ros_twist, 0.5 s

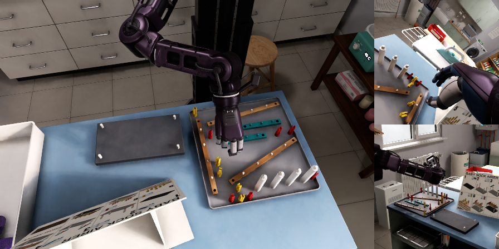R 577 -157 208, 2 0 -100, 100 -3 2, 31, tips 13 18 104, 20 61 105, 5 61 105, -8 33 56, -18 33 50. Base. Camera 879 -307 809, -53 7 -84, 17 99 -3

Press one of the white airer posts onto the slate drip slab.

twist: {linear: {x: 0.122, y: 0.148, z: -0.086}, angular: {x: 0.00, y: 0.00, z: -0.01}}
gripper: {position: 0.031}
thumb: {thumb_x: 0.000, thumb_y: 0.000, thumb_z: 0.000}
index: {index_x: 0.000, index_y: 0.000, index_z: 0.000}
middle: {middle_x: 0.000, middle_y: 0.000, middle_z: 0.000}
ring: {ring_x: 0.000, ring_y: 0.000, ring_z: 0.000}
little: {little_x: 0.000, little_y: 0.000, little_z: 0.000}
cmd_vel: {linear: {x: 0.000, y: 0.000}, angular: {z: 0.000}}
